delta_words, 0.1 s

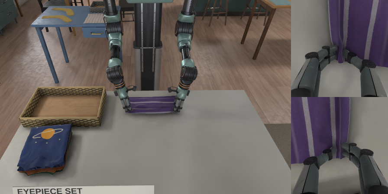R -93 851 871, 29 94 -19, 1 -20 -98, 11, tips 0 -15 145, 12 12 147, -12 14 147. L 177 852 874, -22 97 -12, -1 12 99, 11, tips 0 15 145, 12 -13 147, -12 -12 147. Base. Camera 872, 0 66 75, 100 0 0

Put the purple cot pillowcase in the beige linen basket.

R down 4 away 5 tipnear 3 close 9t500504500i500495500m500493499 L down 4 away 4 tipnear 3 close 11t500496501i500506500m500506500 B500500500
